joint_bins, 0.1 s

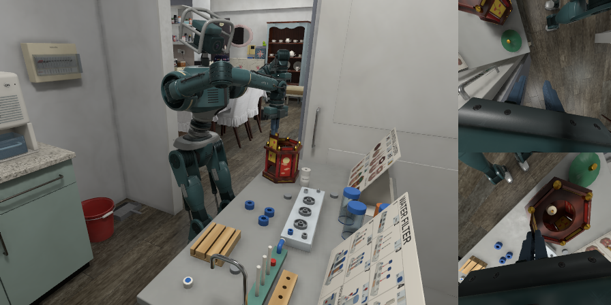R joints 109 11 -108 91 109 -77 94, 438 11 1066, 0 0 -100, 33 94 0, 4. L joints 133 84 -101 128 -66 111 -62, 290 340 1183, 0 0 -100, -94 34 0, 36. Torso joints 465. Base. Camera 982 -1076 1436, -55 75 -37, 80 60 1

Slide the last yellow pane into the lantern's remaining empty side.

124 127 126 128 124 132 129 0 128 128 128 128 128 128 128 83 128 128 128 128
